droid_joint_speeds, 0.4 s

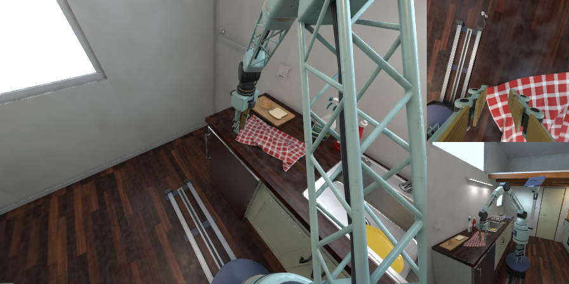R joints -23 44 99 0 37 -37, 769 310 256, 0 0 -100, 87 -50 0, 46. Torso joints 220. Base. Head 19 48. Camera 54 235 907, 63 21 -75, 32 -95 0

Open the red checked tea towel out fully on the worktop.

[0.02, 0.03, 0.07, -0.01, -0.10, 0.57, 0.74, 0.000, 0.000, 0.000, 0.000, 0.00, 0.00]
